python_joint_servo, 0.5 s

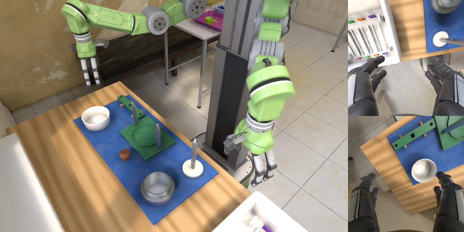R joints 13 -5 70 48 119 148 43, 514 -303 214, -1 -1 -100, 44 90 -1, 126, tips 18 -74 147, 18 74 147, -18 74 147, -18 -74 147. L joints 32 -25 88 50 60 -149 105, 412 408 231, 0 1 -100, -22 -97 -1, 97, tips 18 59 147, 18 -54 147, -18 -54 147, -18 54 147. Torso joints 787. Base. Camera 813 587 770, -47 -57 -68, -77 64 0
right.servo_j([0.234, -0.094, 1.214, 0.834, 2.083, 2.582, 0.743])
right.gripper.move(0.126)
right.move_thumb(0.018, -0.074, 0.147)
right.move_index(0.018, 0.074, 0.147)
right.move_middle(-0.018, 0.074, 0.147)
right.move_ring(-0.018, -0.074, 0.147)
left.servo_j([0.562, -0.431, 1.530, 0.877, 1.051, -2.595, 1.841])
left.gripper.move(0.097)
left.move_thumb(0.018, 0.059, 0.147)
left.move_index(0.018, -0.054, 0.147)
left.move_middle(-0.018, -0.054, 0.147)
left.move_ring(-0.018, 0.054, 0.147)
torso.move(0.787)
base.move(0.000, 0.000, 0.000)

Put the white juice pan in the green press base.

right.servo_j([0.111, 0.171, 0.652, 0.956, 2.351, 2.224, 1.466])
left.servo_j([0.301, -0.242, 1.315, 0.842, 0.965, -2.471, 1.612])
left.gripper.move(0.098)
left.move_thumb(0.018, 0.057, 0.146)
left.move_index(0.018, -0.057, 0.146)
left.move_middle(-0.018, -0.057, 0.146)
left.move_ring(-0.018, 0.057, 0.146)
